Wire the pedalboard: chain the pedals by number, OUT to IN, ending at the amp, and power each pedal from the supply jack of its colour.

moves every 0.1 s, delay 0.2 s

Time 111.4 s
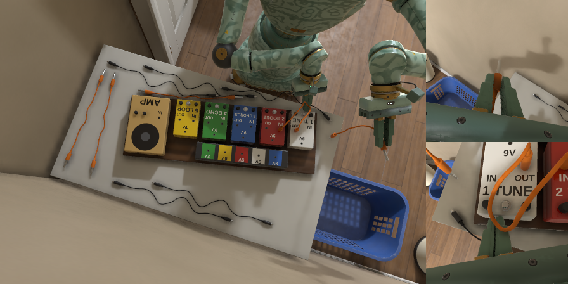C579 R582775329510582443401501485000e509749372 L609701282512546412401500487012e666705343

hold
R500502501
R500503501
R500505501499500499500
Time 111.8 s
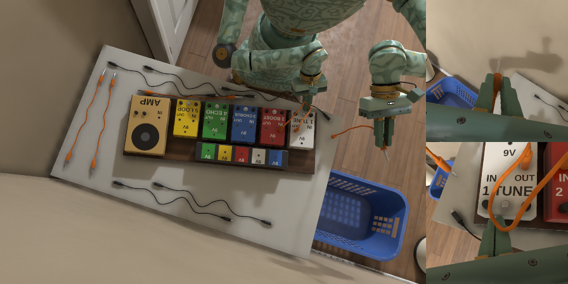C579 R582775329510582443401501485000e508750372 L609701282512546412401500487012e666705343

R500506501497500499500
R500504499
R501501498499500500500
R500499496
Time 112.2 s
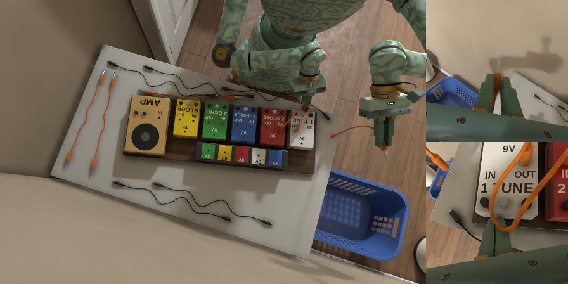C579 R582777329510580441401502485000e508752374 L609701282512546412401500487012e666705343

R500497494
R500496491
R500495489
R500495488
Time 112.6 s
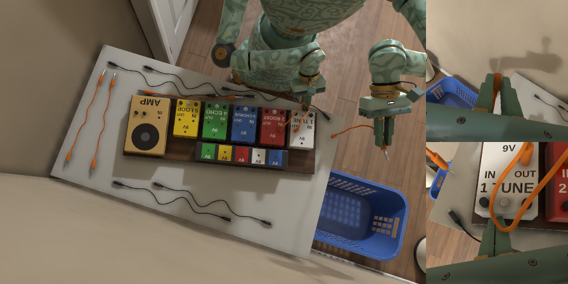C579 R582777329510581442401502485000e508751373 L609701283512546412401500487012e666705343

R499496488
hold
R499498491
hold
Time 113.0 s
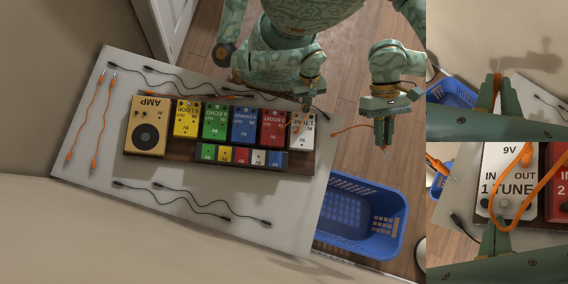C579 R582776327511581442401502485000e508750373 L609701283512546412401500487012e666705343

hold
hold
hold
hold
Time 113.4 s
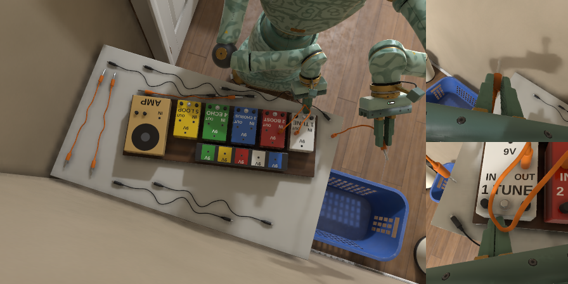C579 R582776327510581442401502485000e508750373 L609701283512546412401500487012e666705343

hold
hold
hold
hold
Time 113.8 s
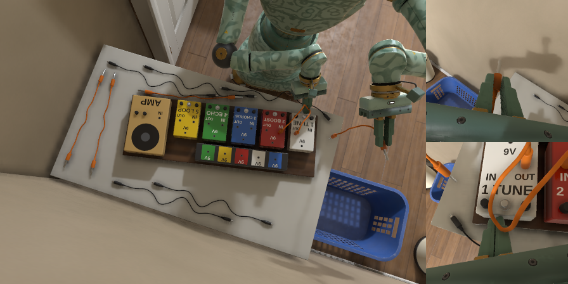C579 R582776327510581442401502485000e508750373 L609701283512546412401500487012e666705343

hold
R499501498498500501500
R499502501
R500507502499500501500
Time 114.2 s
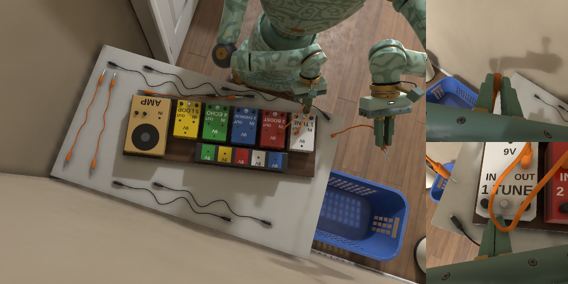C579 R582776327510580441401501485000e508750373 L609701283512546412401500487012e666705343

R500510501
R500505497
R500499493500501500500
R500497491
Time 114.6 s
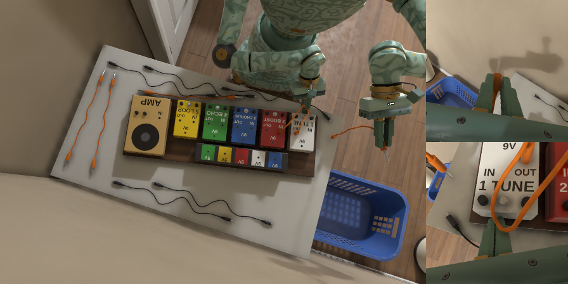C579 R582779327509580441401500485000e508752373 L609701282512546412401500487012e666705343

R499496489499501500500
R499496488
R499496487498502500500
R499496486
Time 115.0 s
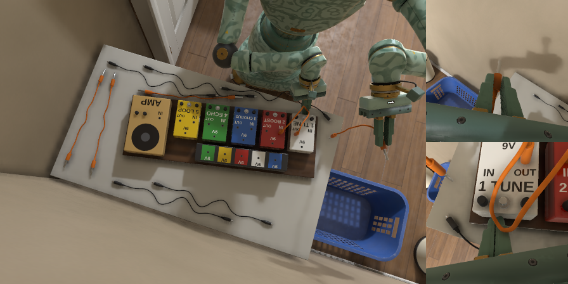C579 R582778326509581442401501486000e509751373 L609701283512546412401500487012e666705343

R498497485
R498498484498501500500
R500501498500500500500
hold
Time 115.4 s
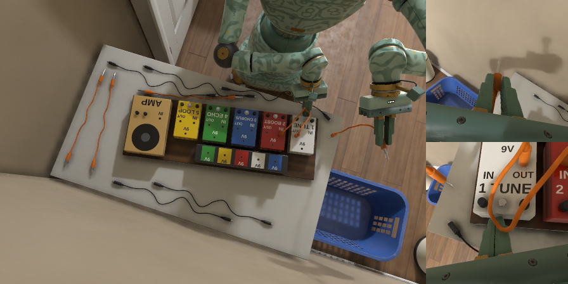C579 R582777324508581442401501488000e510750372 L609701283512546412401500487012e666705343

hold
hold
hold
hold
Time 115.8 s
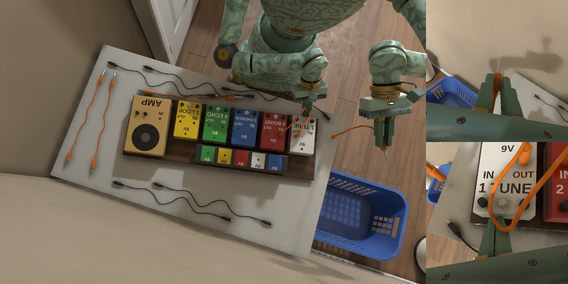C579 R582777324508581442401501488000e510750372 L609701282512546412401500487012e666705343

hold
hold
hold
hold
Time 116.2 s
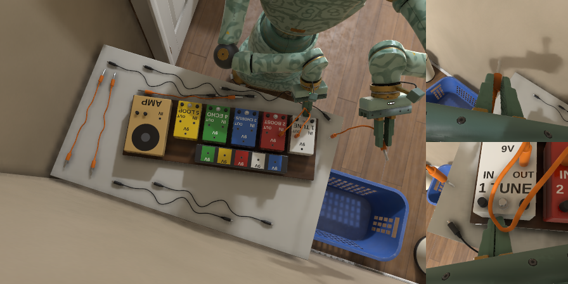C579 R582777324508581442401501488000e510750372 L609701282512546412401500487012e666705343

hold
R500501506497505500500
R499500512494511500540
R498498509493513500540
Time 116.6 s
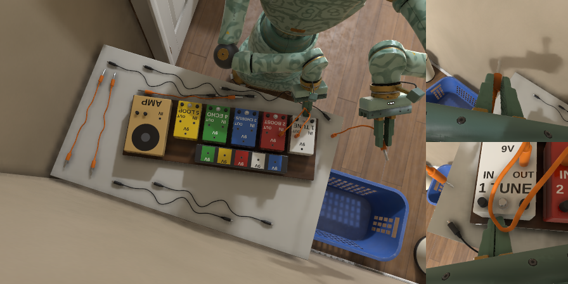C579 R582778325506580440400501491000e510750372 L609701282512546412401500487012e666705343

R496498503493513500540
R496499497494512500540
R496499494494511501539
hold
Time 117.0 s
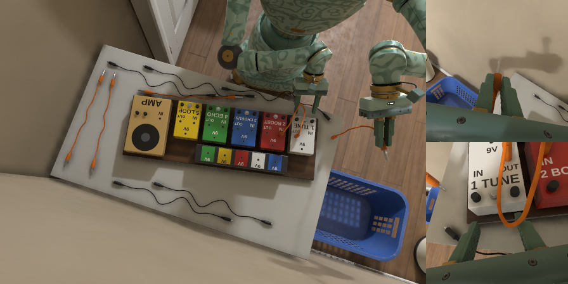C579 R581777326494573432400501510080e514752372 L609701282512546412401500487012e666705343

R500499499499502500500
R500499500
hold
hold
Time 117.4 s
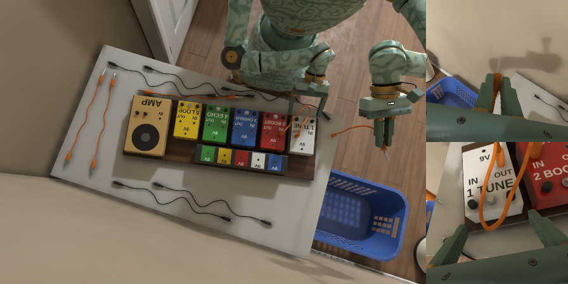C579 R580777325489571430401500516094e516752372 L609701282512546412401500487012e666705343

R499500495
R498501489
R498501487
R499500489
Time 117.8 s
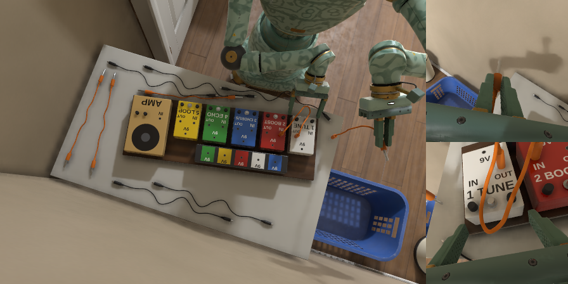C579 R580777323489571430401500516094e516752372 L609701282512546412401500487012e666705343

R499500491
R499501493
R499501496
hold
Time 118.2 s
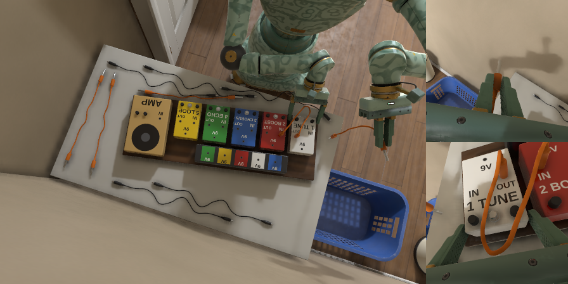C579 R579778318489571430401500516094e515751371 L609701282512546412401500487012e666705343

hold
R501499500500500500460
R500499500500500500460
R500499501500500500460
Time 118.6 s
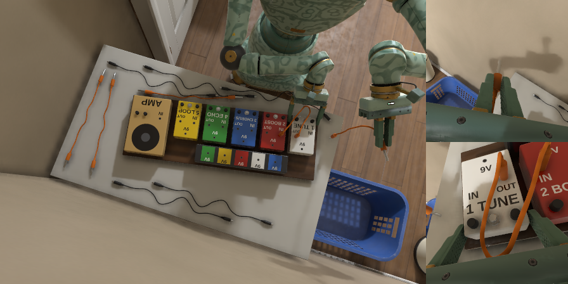C579 R579778318489571430401500516086e515750371 L609701282512546412401500487012e666705343

R500499501499500500490
R500498501499500500490
R500497501500500500490
R500495500
hold
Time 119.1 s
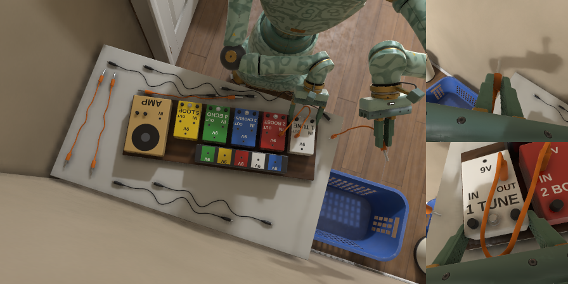C579 R579778318489571430401500516086e515751371 L609701282512546412401500487012e666705343

R500495498
R499495496
R498495494499501500500
R497494492
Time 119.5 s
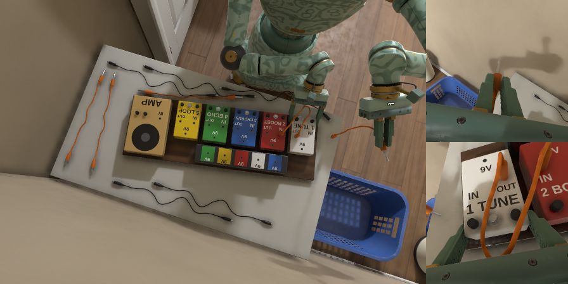C579 R579778318489571431401500515086e516750371 L609701282512546412401500487012e666705343

R496494490498502499500
R495494489
R494494489498502499500
R493494488498502499500
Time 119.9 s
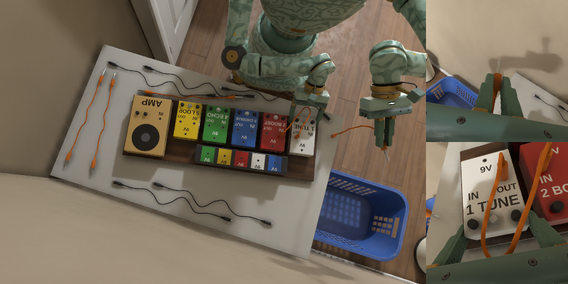C579 R579778316488572432401499517086e516750371 L610701282512546412401500487012e667705343

R492494488498503499500
R491494488
R490494488497503499500
R490494489497503499500
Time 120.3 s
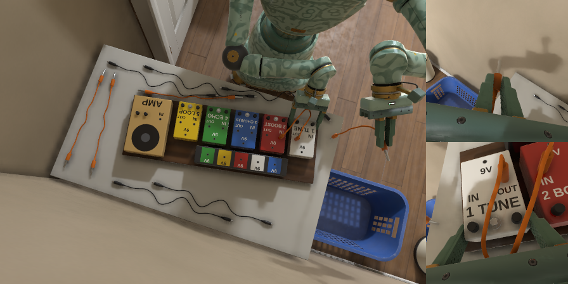C579 R579778313487572432402499518086e517749370 L610701282512546412401500487012e667705343

R489494488
R489494488498504499500
R489494488
R489493489497504499500
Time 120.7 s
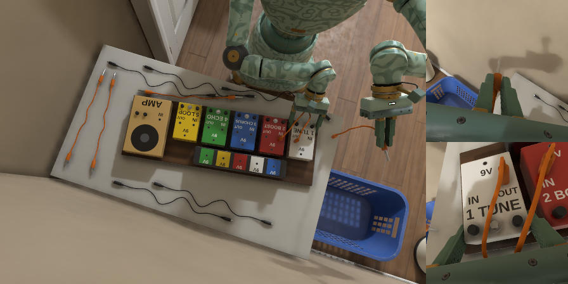C579 R578778310486572432402499519086e517748370 L610701282512546412401500487012e667705343

R488493489
R488493489498504499500
R488493488498505499500
R488493489
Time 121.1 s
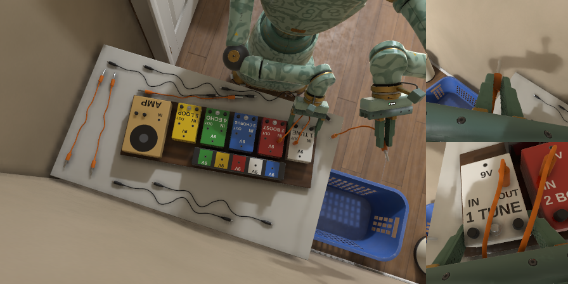C579 R577778307485572432402499520086e517747369 L610701282512546412401500487012e667705343

R488493489497505499500
R488493489
R488493489498505499500
R488493489
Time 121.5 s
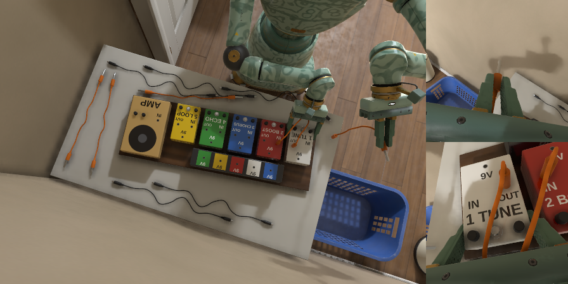C579 R575778304484572433402499522086e518746369 L610701282512546412401500487012e666705343

R489492490498505499500
R489492490497505499500
R488492490497505499500
R488492490497506499500
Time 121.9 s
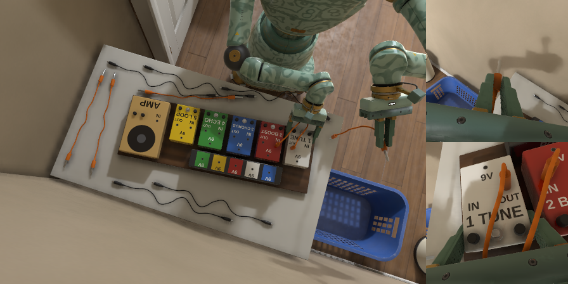C579 R574779301483572433403499523086e518746369 L610701282512546412401500487012e666705343

R488492490
R488492490498506499500
R488492489498506499500
R488492490
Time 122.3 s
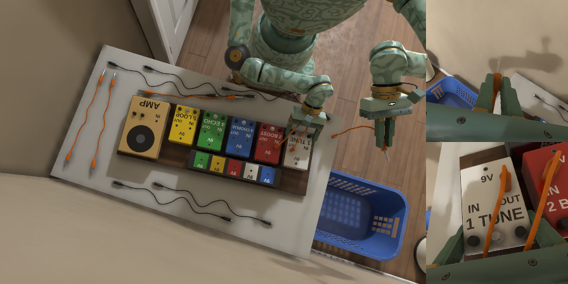C579 R573779298482572433403499525086e519745368 L610701282512546412401500487012e667705343

R488492490497506499500
R488491491497506499500
R488491491498506499500
R488491490
